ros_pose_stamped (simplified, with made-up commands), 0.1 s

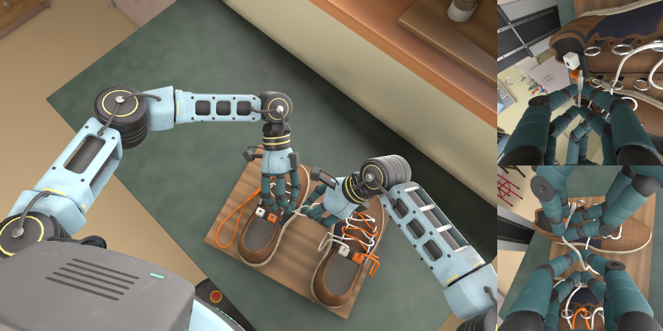R 406 -93 161, -29 42 -86, 96 15 -26, 0, tips 19 -6 132, 19 6 133, -19 7 132, -19 -5 133. L 384 -28 172, -66 -45 -61, 74 -21 -64, 1, tips 18 8 131, 19 -9 131, -19 -8 132, -19 5 132. Base. Camera 149 -127 1025, 31 23 -92, 48 -88 -6
right_pose: {position: {x: 0.4055, y: -0.0930, z: 0.1613}, orientation: {x: -0.651, y: -0.711, z: -0.056, w: 0.259}}
right_gripper: {position: 0.0000}
right_thumb: {thumb_x: 0.0187, thumb_y: -0.0056, thumb_z: 0.1323}
right_index: {index_x: 0.0186, index_y: 0.0060, index_z: 0.1335}
right_middle: {middle_x: -0.0186, middle_y: 0.0071, middle_z: 0.1324}
right_ring: {ring_x: -0.0186, ring_y: -0.0048, ring_z: 0.1327}
left_pose: {position: {x: 0.3836, y: -0.0275, z: 0.1718}, orientation: {x: -0.645, y: -0.623, z: 0.436, w: 0.074}}
left_gripper: {position: 0.0007}
left_thumb: {thumb_x: 0.0182, thumb_y: 0.0080, thumb_z: 0.1309}
left_index: {index_x: 0.0186, index_y: -0.0089, index_z: 0.1314}
left_middle: {middle_x: -0.0186, middle_y: -0.0081, middle_z: 0.1322}
left_ring: {ring_x: -0.0186, ring_y: 0.0054, ring_z: 0.1324}
base: {forward: 0.0000, left: 0.0000, turn_left: 0.000}

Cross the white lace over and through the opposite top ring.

right_pose: {position: {x: 0.4054, y: -0.0906, z: 0.1527}, orientation: {x: -0.651, y: -0.712, z: -0.058, w: 0.258}}
right_thumb: {thumb_x: 0.0187, thumb_y: 0.0007, thumb_z: 0.1296}
right_index: {index_x: 0.0186, index_y: -0.0042, index_z: 0.1284}
right_middle: {middle_x: -0.0186, middle_y: -0.0011, middle_z: 0.1288}
right_ring: {ring_x: -0.0186, ring_y: 0.0043, ring_z: 0.1288}
left_pose: {position: {x: 0.3843, y: -0.0246, z: 0.1632}, orientation: {x: -0.645, y: -0.623, z: 0.436, w: 0.074}}
left_gripper: {position: 0.0000}
left_thumb: {thumb_x: 0.0182, thumb_y: 0.0013, thumb_z: 0.1281}
left_index: {index_x: 0.0186, index_y: 0.0020, index_z: 0.1265}
left_middle: {middle_x: -0.0186, middle_y: 0.0047, middle_z: 0.1263}
left_ring: {ring_x: -0.0186, ring_y: -0.0075, ring_z: 0.1264}
